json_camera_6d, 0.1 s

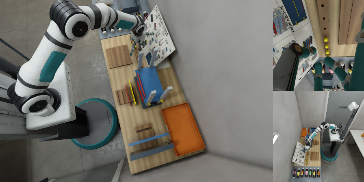R 18 -378 1000, 5 1 100, -67 -74 4, 27, tips 0 -21 147, 112 -37 130, 12 17 146, -13 18 147, -112 -36 130. Base. Camera 1026, 3 -31 -95
{"arm": {"position": [0.018, -0.378, 1.000], "rotation": [-0.738, 0.674, 0.030, -0.673, -0.739, 0.037], "gripper": 0.027, "thumb": [0.000, -0.021, 0.147], "index": [0.112, -0.037, 0.130], "middle": [0.012, 0.017, 0.146], "ring": [-0.013, 0.018, 0.147], "little": [-0.112, -0.036, 0.130]}, "base": [0.000, 0.000, 0.000]}

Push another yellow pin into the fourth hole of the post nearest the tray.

{"arm": {"position": [0.005, -0.385, 1.061], "rotation": [-0.577, 0.812, 0.087, -0.811, -0.582, 0.053], "gripper": 0.027, "thumb": [0.000, -0.022, 0.147], "index": [0.112, -0.037, 0.130], "middle": [0.012, 0.017, 0.146], "ring": [-0.013, 0.018, 0.147], "little": [-0.113, -0.036, 0.129]}, "base": [0.000, 0.000, 0.000]}
